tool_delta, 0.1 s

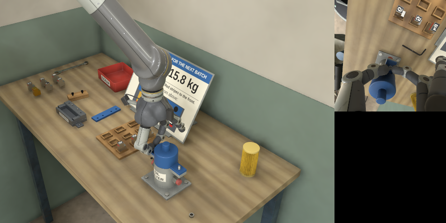R -40 716 877, 0 100 0, 52 1 85, 5, tips 0 -15 158, 30 118 162, 0 13 160, -30 117 163. Base. Camera 818, 0 56 83, 100 0 0

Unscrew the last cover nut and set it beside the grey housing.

R501500500499500471495t500505497i500492506m500491495r500492505 B500500500
